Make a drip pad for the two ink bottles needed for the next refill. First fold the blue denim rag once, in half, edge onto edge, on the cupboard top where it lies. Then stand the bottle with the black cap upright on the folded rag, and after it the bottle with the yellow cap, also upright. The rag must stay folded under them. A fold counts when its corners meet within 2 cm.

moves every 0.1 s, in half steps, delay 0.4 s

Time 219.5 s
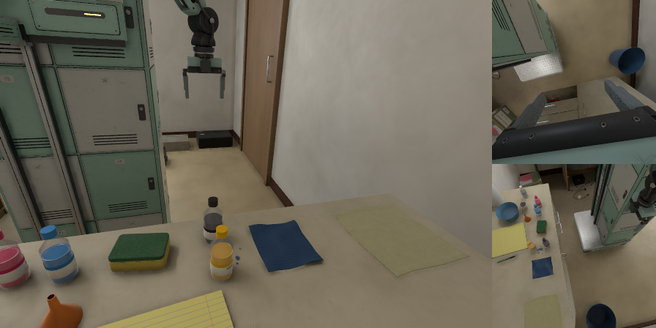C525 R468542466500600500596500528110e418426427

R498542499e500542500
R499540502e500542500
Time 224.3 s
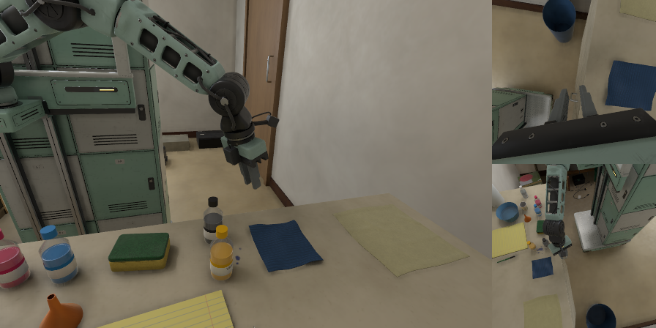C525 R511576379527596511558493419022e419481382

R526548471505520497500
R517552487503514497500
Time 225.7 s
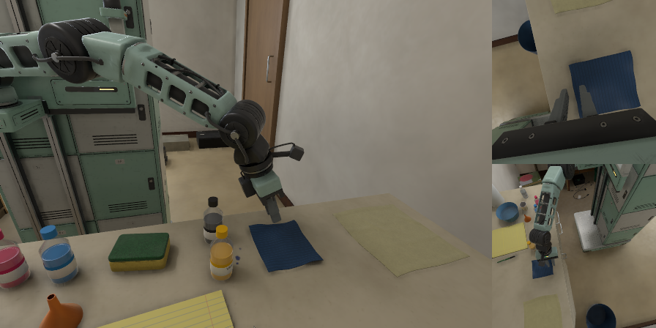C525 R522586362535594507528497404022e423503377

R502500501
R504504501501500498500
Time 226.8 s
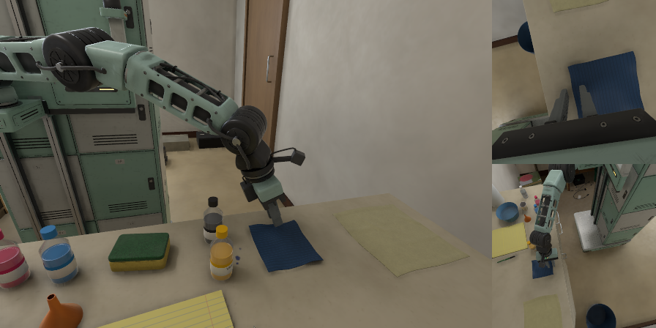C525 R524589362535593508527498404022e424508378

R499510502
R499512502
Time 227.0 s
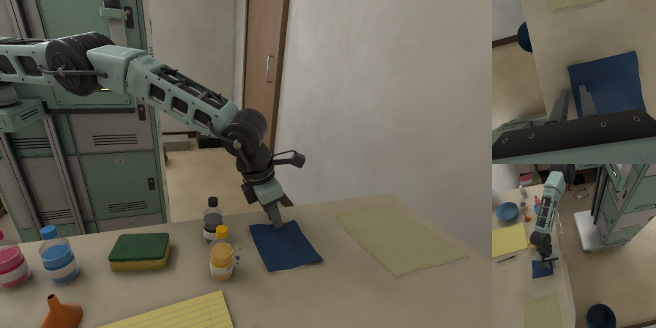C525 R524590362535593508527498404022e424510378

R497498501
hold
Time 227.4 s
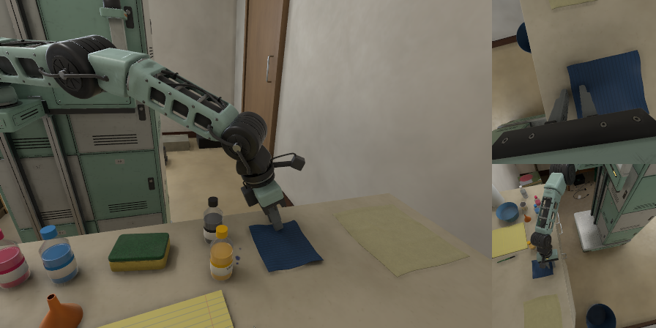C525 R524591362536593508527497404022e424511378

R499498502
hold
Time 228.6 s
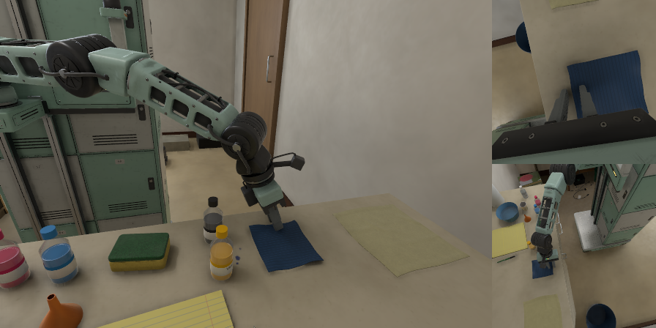C525 R524591362536593507527497404015e424510378

R498478499494500500500
R502456492490500497500
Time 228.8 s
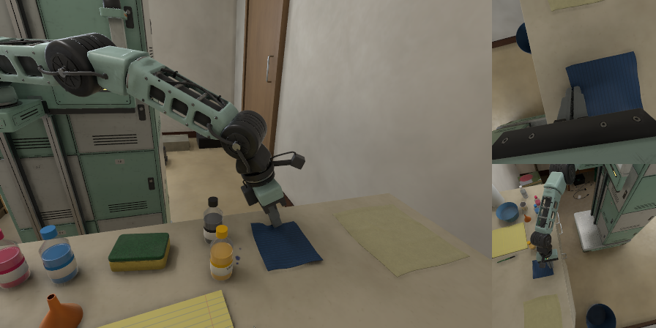C525 R524590362536593507527497404002e424510378

R505442478485500495500
R510446463477500495500
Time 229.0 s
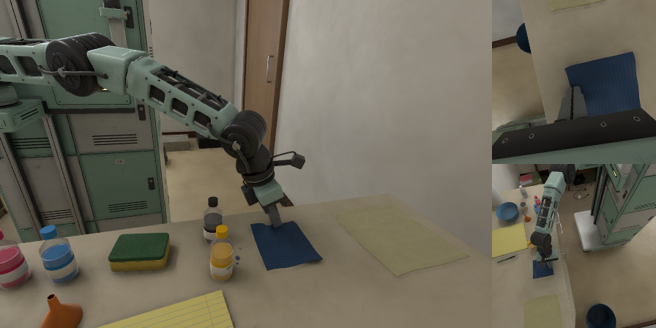C525 R524590362536593507527497404002e424509378

R510458455475500494500
R511470459479500493500
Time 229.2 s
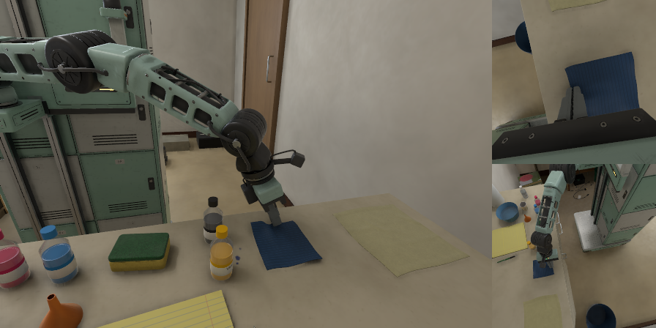C525 R524589362536593505527495404002e424507378

R507478471487500496500
hold
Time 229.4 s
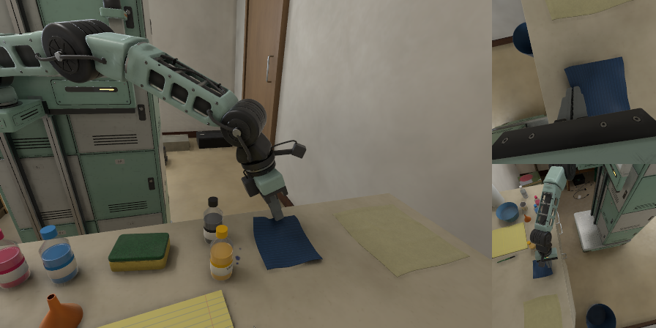C525 R524583360538593501527490404002e424502379

hold
R499500502498500499500
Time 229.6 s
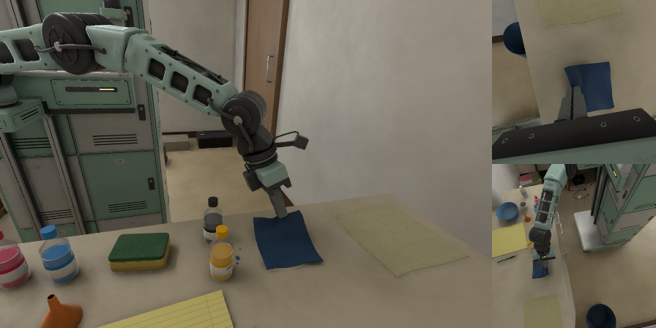C525 R526579355539592493527481406002e424500380

hold
hold
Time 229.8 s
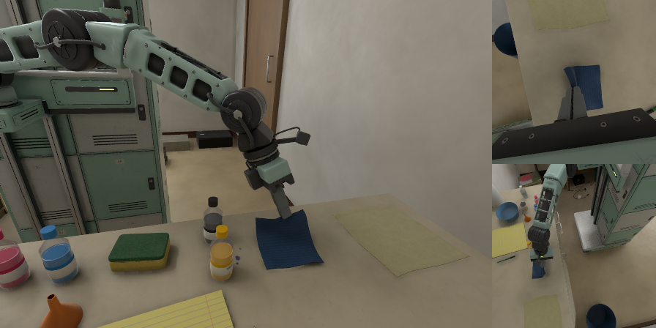C525 R527577352541590489527476407002e424499380

hold
R502500488492500498500
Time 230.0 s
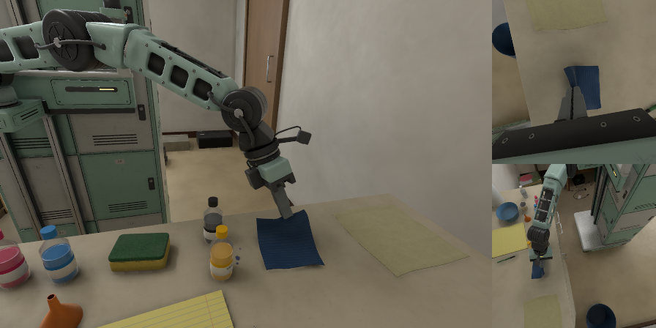C525 R527577352541590488527475407002e424499380

R506504475484498497500
R510508461476496496500
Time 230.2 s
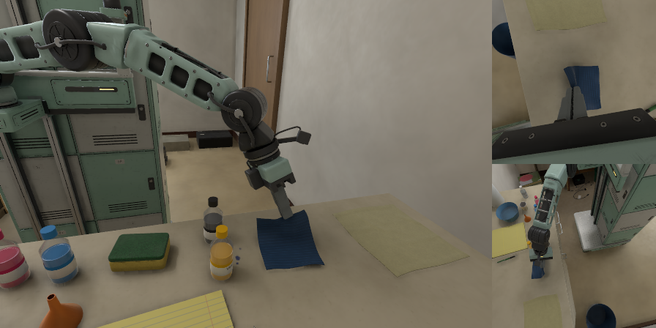C525 R527577352541590487527475407002e424499381

R513510452468496494500
R514512450466496493500
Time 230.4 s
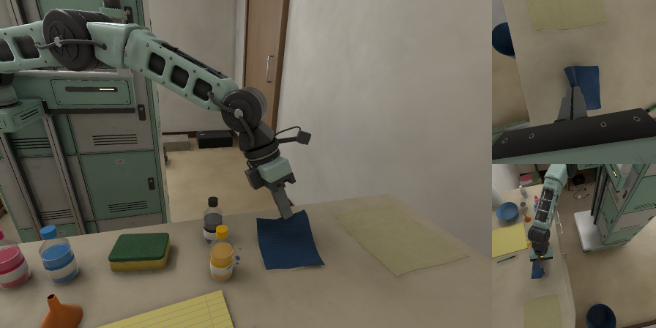C525 R527577352541590487527475407002e424499381

R512518456468494494500
R508524463476496496500
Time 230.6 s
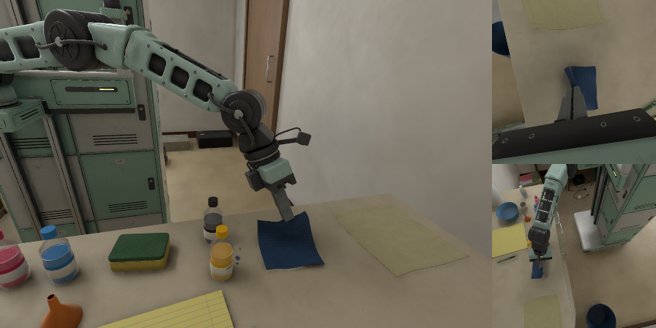C525 R528578348543589482527468409002e424501382

R505528472482498496500
R502528480486498498500
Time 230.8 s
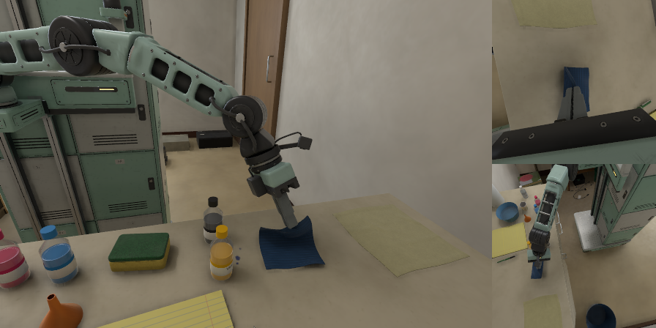C525 R529579343545585473528458414002e425504383

R502522486490498499518
R501514492
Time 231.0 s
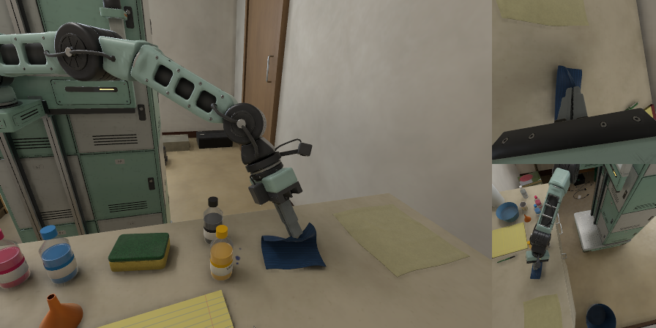C525 R530580339546582467528451418002e425506383

R500502494
R498496493
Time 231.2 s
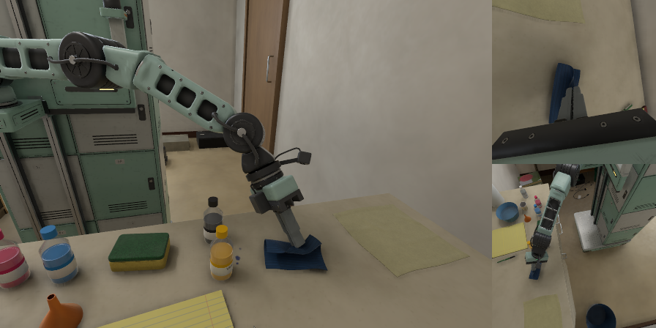C525 R531584336547579462529445421002e426510384

R500492494
R501484492
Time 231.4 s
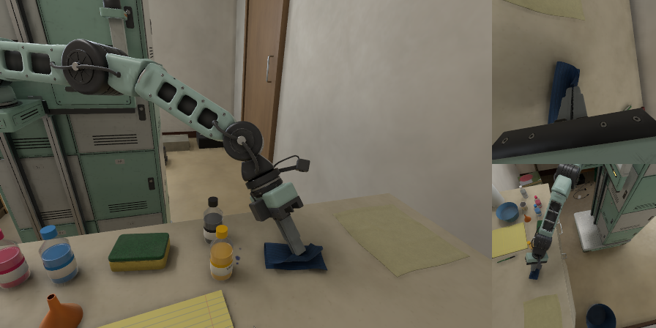C525 R531586335548578460529442424002e426513384

R501474492
R500464494
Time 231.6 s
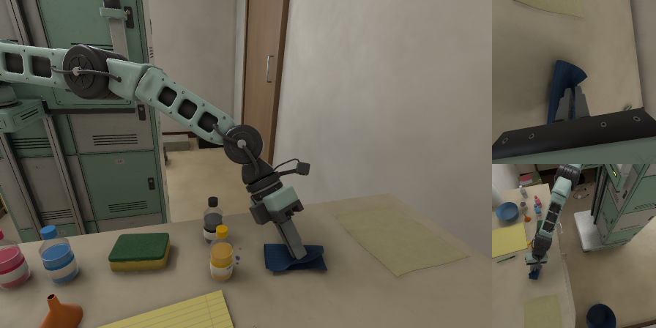C525 R531587334548578459529442424020e426515384

R499458497
R497460501
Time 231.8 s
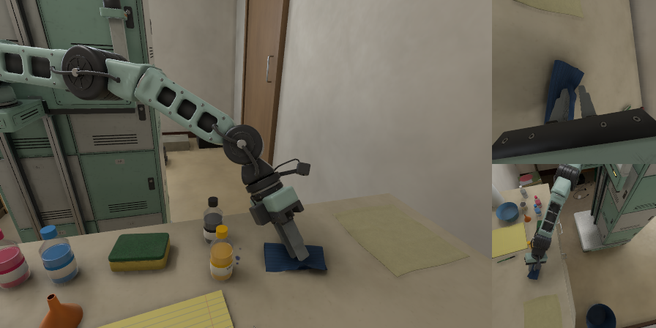C525 R531586333548577459529442424020e426515383

R499466504
R499482504
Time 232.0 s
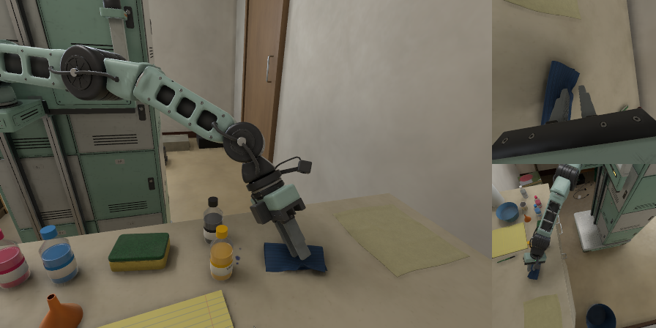C525 R532584332548577459529442424020e426515383

R499490502
hold
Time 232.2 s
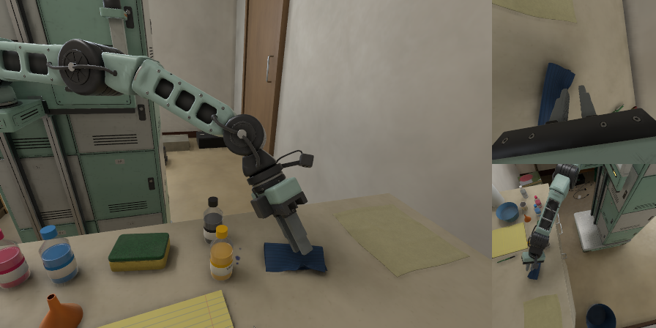C525 R532579332548577459529442424020e425510382

hold
R492490504
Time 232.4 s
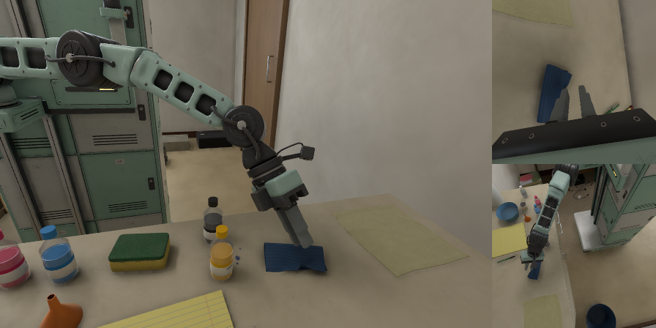C525 R531577332548577459529442424020e425508383

R486480506501500498540
R475474511507504490540
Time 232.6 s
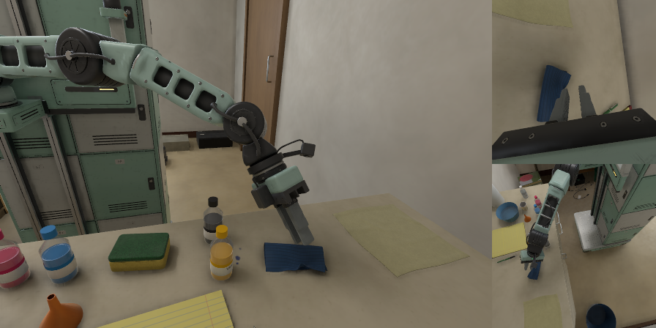C525 R532576332548577459529442424020e425508383

R463478516518508485540
R453478521523512480540
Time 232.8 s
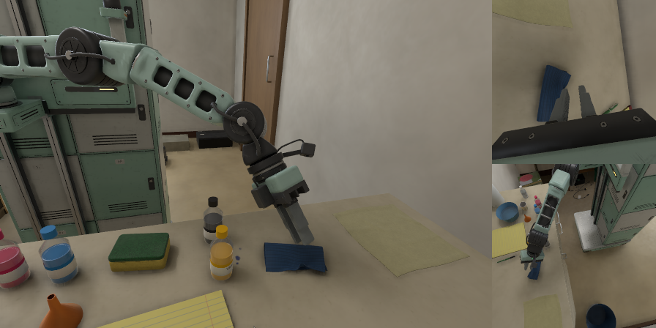C525 R531576332548577459529442424020e425508383

R446478523526512479539
R443478526528512478500
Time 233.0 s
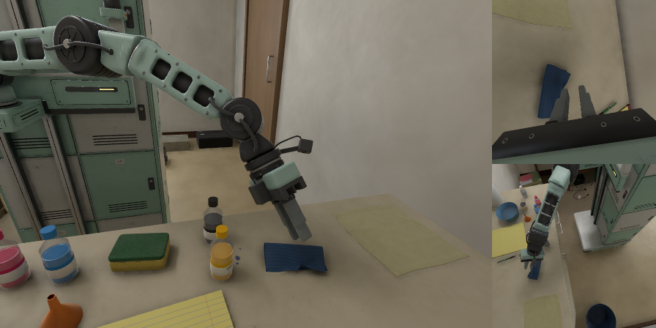C525 R530574333549577459528442424020e425503384

R444480524528512478500
R442480523526514477500
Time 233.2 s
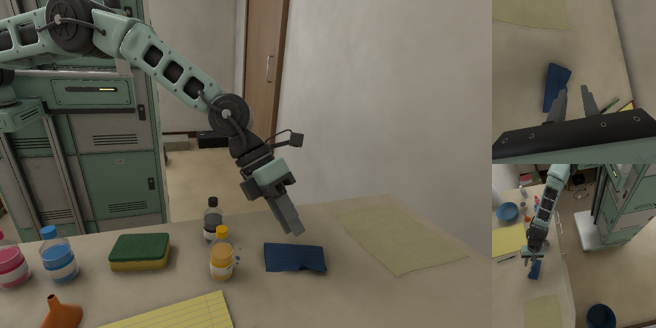C525 R526572334553577463522446419043e424494384

R441484525526514477500
R439484527526512479500e446446447
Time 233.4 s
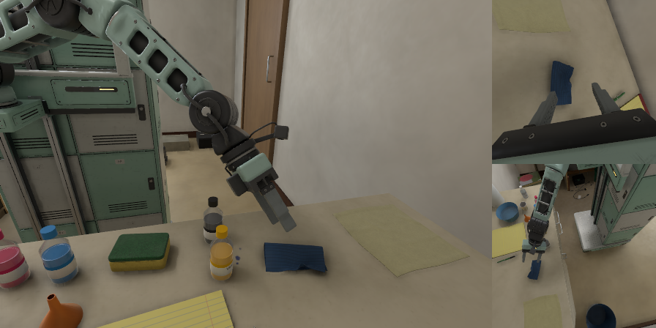C525 R519569337558575469512454412066e419479383

R435486527526510479500e437454434
R426488529526512479500e430460423
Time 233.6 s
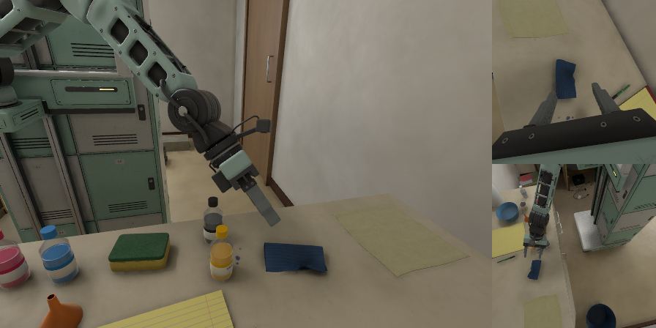C525 R514568339563573473505462408066e414472381

R418492533528512479500
R421494531526510479500
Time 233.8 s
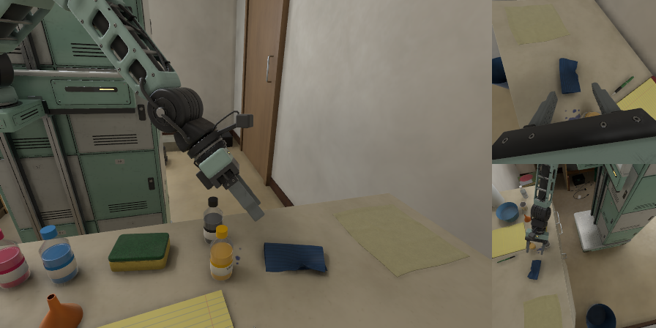C525 R509566341566571476499468405066e412469379

R425496531523510480500e428498416
R444498524518508485500e444506434
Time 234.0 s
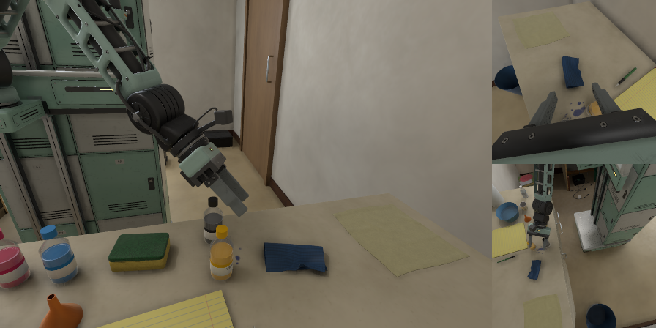C525 R502565344570568479493477403066e406464373

R463498516512504489500e463506457
R484498510506500494500
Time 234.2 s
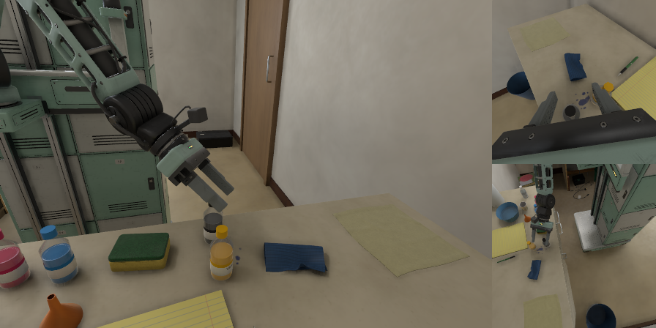C525 R494564347574565482488487402066e399460365

hold
hold
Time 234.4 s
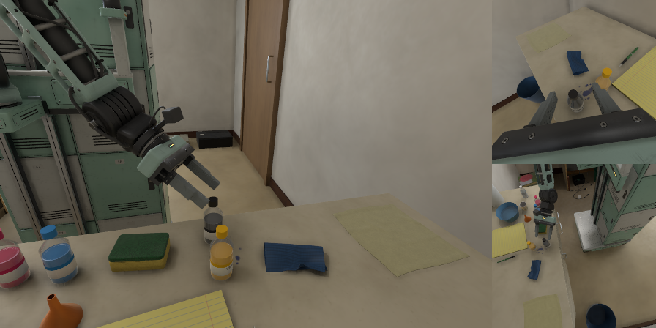C525 R487564349578561484483495402066e392459357

hold
hold
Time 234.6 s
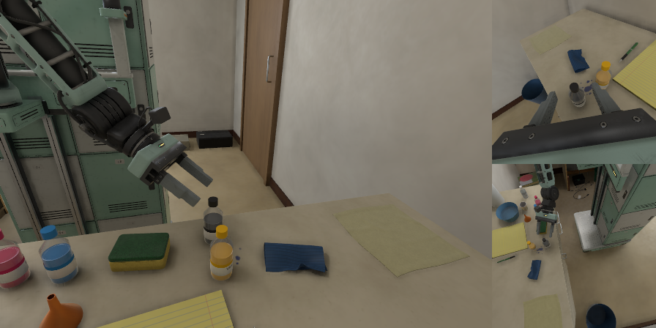C525 R484564351580559485482499402066e388460353

hold
hold
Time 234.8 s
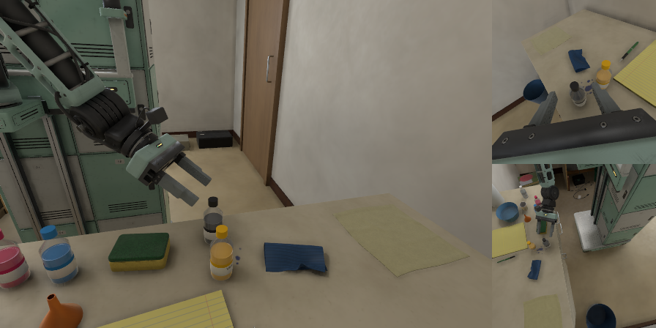C525 R483564351580558485482500402066e387460352

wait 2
R506508502
R510520501
R520540498502500501500
R527554496
R530562497
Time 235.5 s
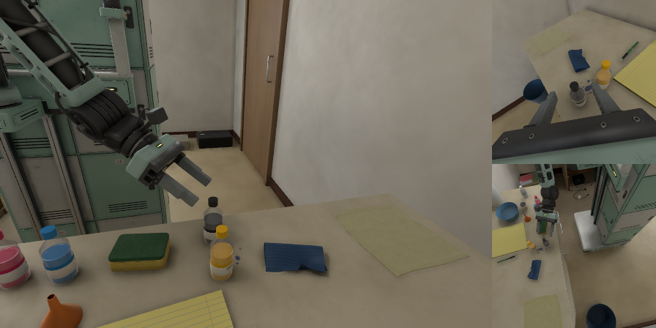C525 R484564351580558485482500402066e388461351

R530558497
R524546497
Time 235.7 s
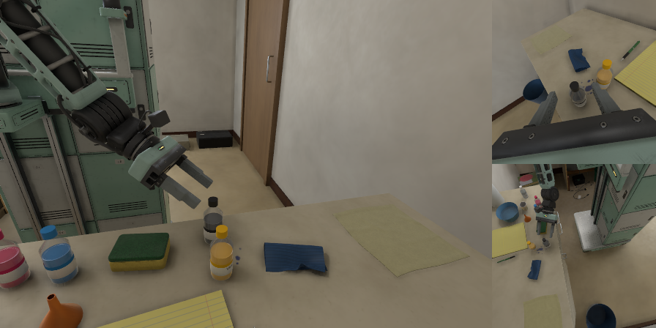C525 R485567351580558486482500402066e390464350

R513530498
R506514502
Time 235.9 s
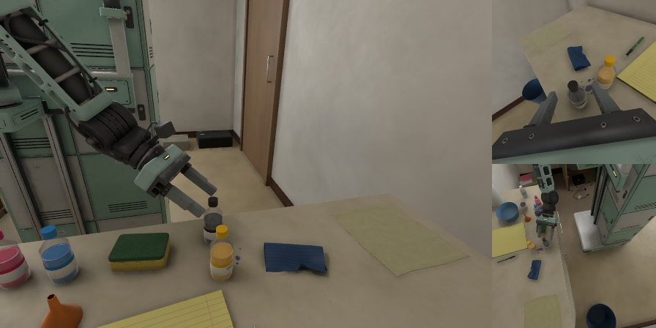C525 R487571350580559486482500402066e391467349

hold
hold
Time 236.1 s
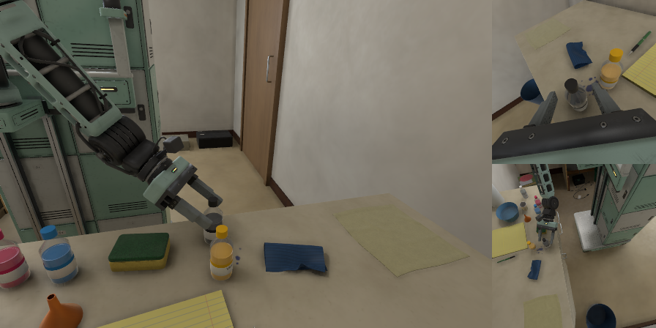C525 R491579350580559486482501402066e396476348

R499498502500500500465
hold
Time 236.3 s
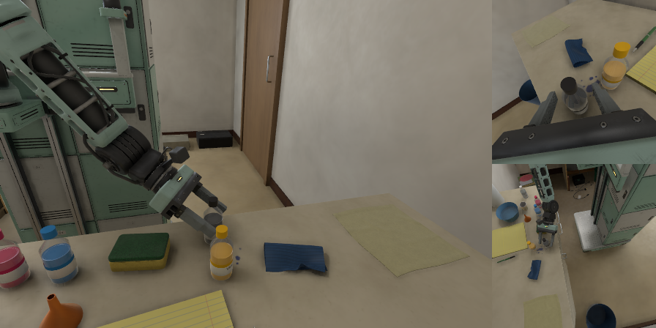C525 R492581349580559486482500402066e396477347

hold
hold
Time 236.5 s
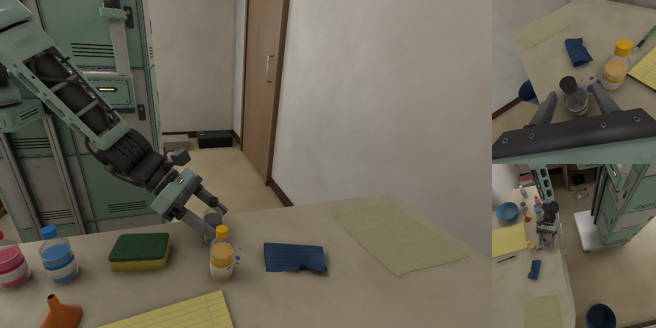C525 R493582349580559486482500402066e397478347

hold
hold
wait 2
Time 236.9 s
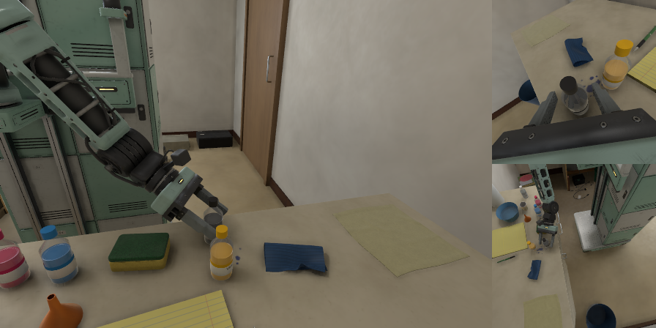C525 R493582349580559486482501402062e397478347

hold
hold
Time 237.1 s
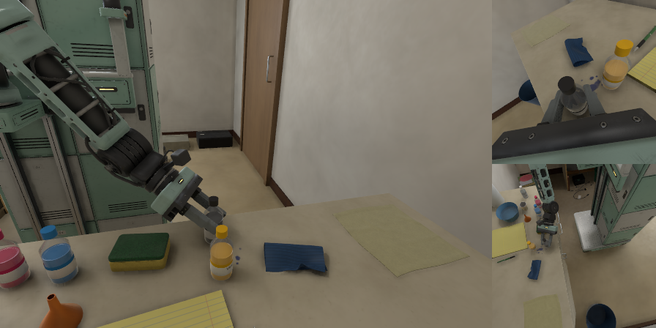C525 R493582349580559486482501402037e397478347

R498488499
R500474500e498474514
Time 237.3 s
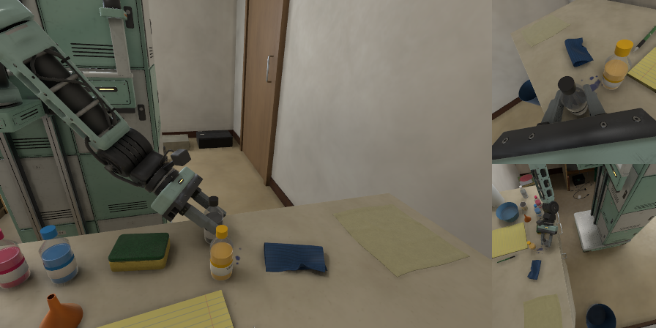C525 R493582349580559486482501402037e397478347

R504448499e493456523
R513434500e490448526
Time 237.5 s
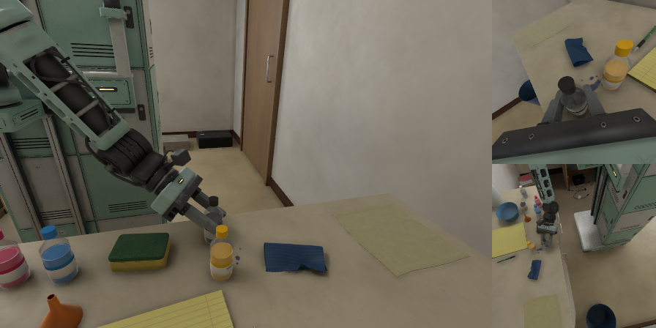C525 R493582349580559486482501402037e397478347

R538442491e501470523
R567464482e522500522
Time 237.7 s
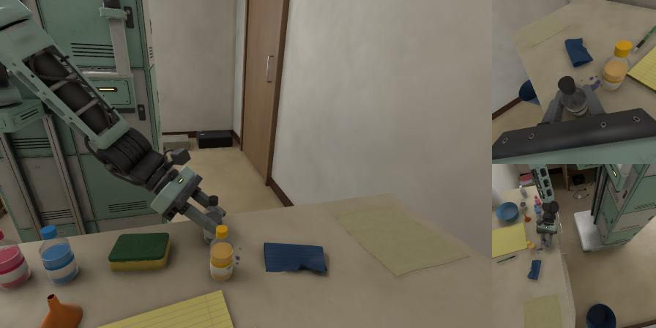C525 R492581349580559486482501402037e397478347

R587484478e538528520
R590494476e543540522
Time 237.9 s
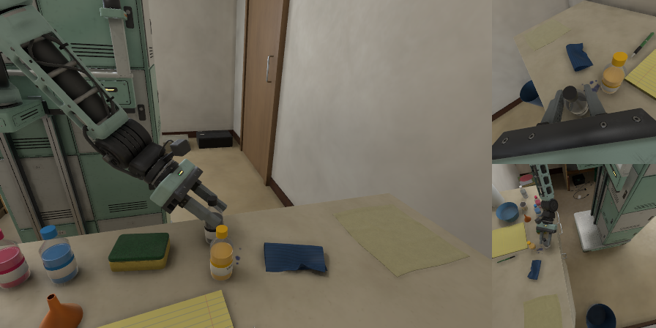C525 R493573349580559486482501402038e395471351

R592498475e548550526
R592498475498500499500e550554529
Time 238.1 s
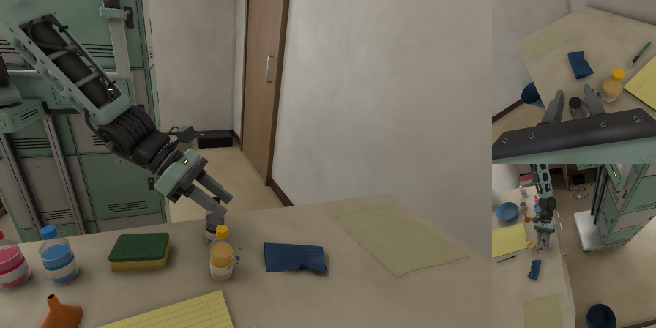C525 R498570348580559486482501402038e396470352

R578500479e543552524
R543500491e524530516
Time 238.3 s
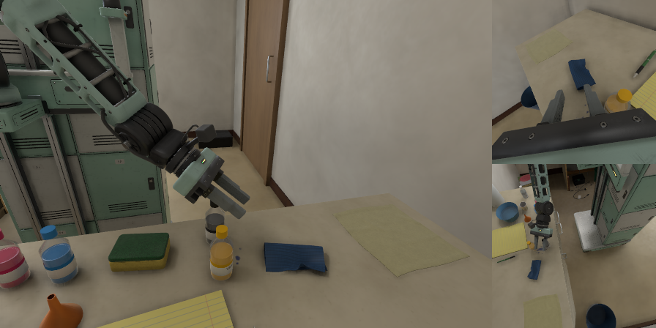C525 R509569345580559486483501402031e402474355

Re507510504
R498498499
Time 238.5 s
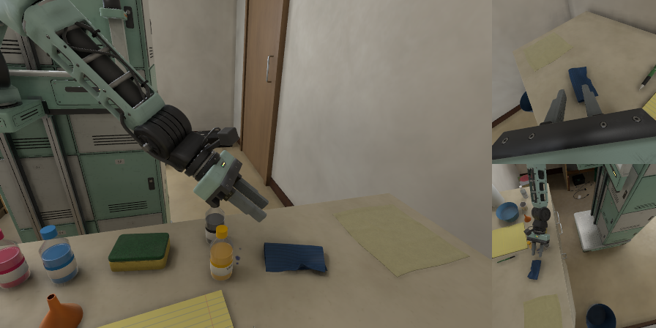C525 R516569343580559486483501402031e404477356

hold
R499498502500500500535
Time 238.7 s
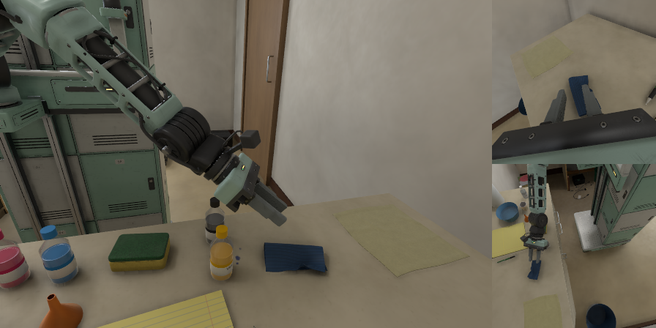C525 R524569341580559486483500401031e410484360

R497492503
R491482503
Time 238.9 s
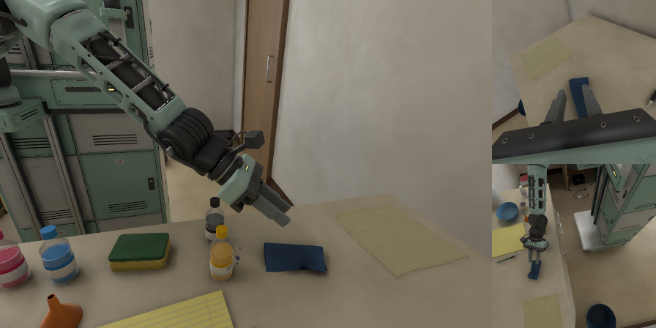C525 R524569341580559486483500402031e410484360

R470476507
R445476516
